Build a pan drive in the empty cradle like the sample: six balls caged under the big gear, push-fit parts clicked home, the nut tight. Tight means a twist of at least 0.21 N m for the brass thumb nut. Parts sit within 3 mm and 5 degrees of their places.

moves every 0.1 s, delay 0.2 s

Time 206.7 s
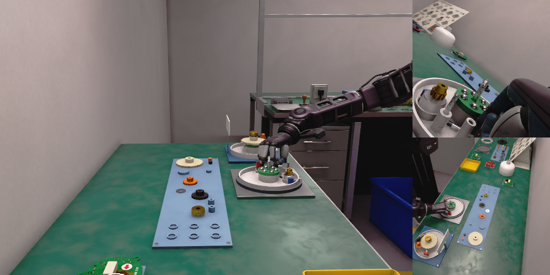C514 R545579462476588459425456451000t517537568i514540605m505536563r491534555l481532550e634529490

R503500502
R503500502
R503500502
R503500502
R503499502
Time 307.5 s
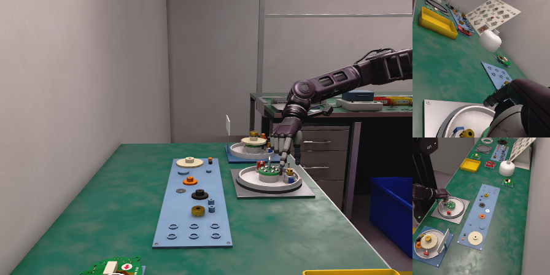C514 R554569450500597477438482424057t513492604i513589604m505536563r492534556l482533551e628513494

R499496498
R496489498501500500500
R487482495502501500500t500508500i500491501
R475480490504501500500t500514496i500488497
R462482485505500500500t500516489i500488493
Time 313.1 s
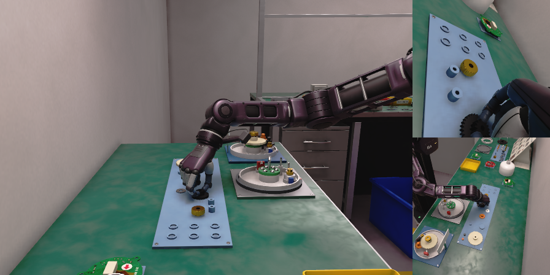C514 R497582430500600500437500422005t515525590i515550592m505536556r492534551l482533546e575539464

R513469504m500501499r500501498l500501498
R524466509
R533468514e525485530
R541473518
R545478519r499501499l500501500
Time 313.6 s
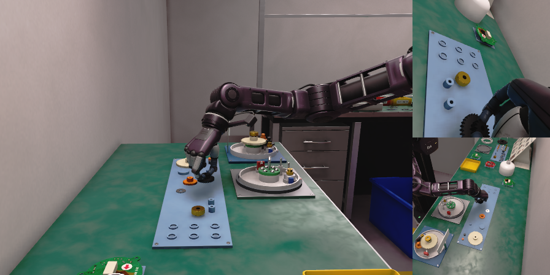C514 R504569433499600501437500423006t515525590i515550592m505537553r492535548l482534543e581533473

R548483519
R549487520
R550491521
R549494521
R549497521499500499500
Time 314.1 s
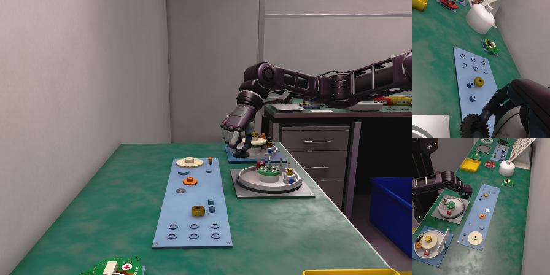C514 R524560442499600501437500423006t515525590i515550592m505537553r491536547l482535543e598528485

R550499521
R544505519
R535514514
R521521509
R509523504
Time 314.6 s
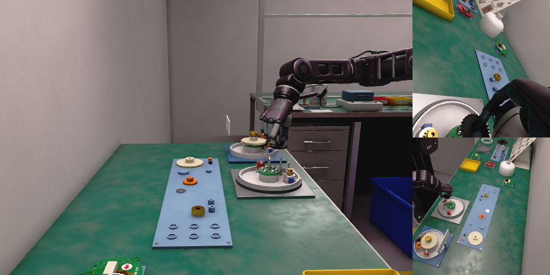C514 R549560453499600500437499423006t515525590i515550592m505537553r491536547l482535543e624514494

R502517501500500499500
R500509499
hold
hold
hold
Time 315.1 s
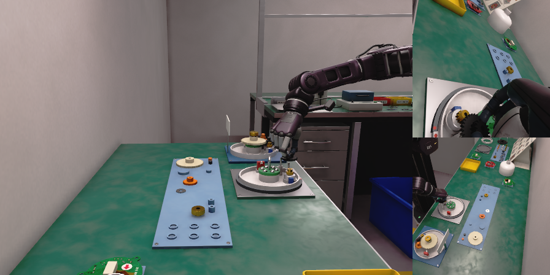C514 R554568455500600500437500423006t515525590i515550592m505537553r491536547l482535543e629510494

hold
hold
R499499498
hold
R499500499
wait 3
R500500499500500501500
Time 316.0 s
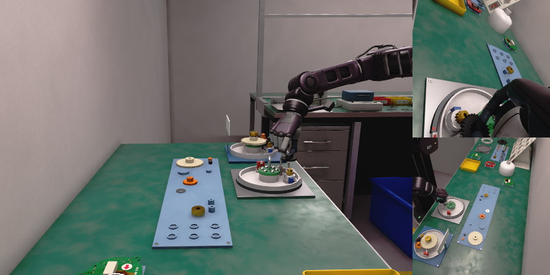C514 R554568455500600500437500423006t515525590i515550592m505537553r491536547l482535543e628511494

R501501499499500503500
R501503499499500503500
R501505499
R500506499
R500506499
R499506499
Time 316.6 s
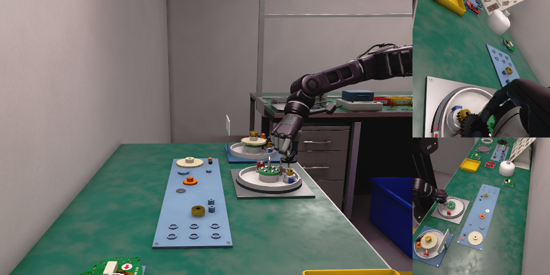C514 R554570455497600499437497423006t515525590i515550592m505537553r491536547l482535543e629510494

R500506499
R500506499
R500505499
R500505499
R500506499
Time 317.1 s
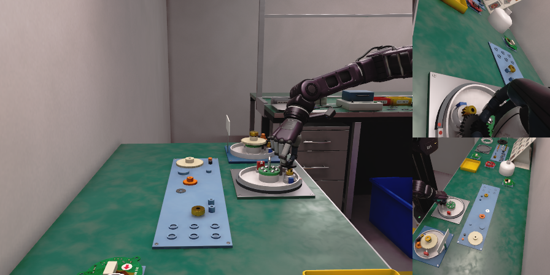C514 R554573455497600499437497423006t515525590i515550592m505537553r491536547l482535543e629511494

R500506499
R500506499
R500504499
hold
hold
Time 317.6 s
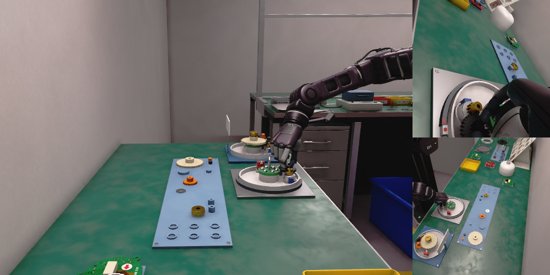C514 R554576455497600499437497423006t515525590i515550592m505537553r491536547l482535543e628513494

Rt500502499i500496498
Rt500500501i500499500
Rt500498500i500502500
Rt500495501i500504500
Rt499494501i499508500m500500502r500500501l500500501
Rm500500505r500499504l500499503
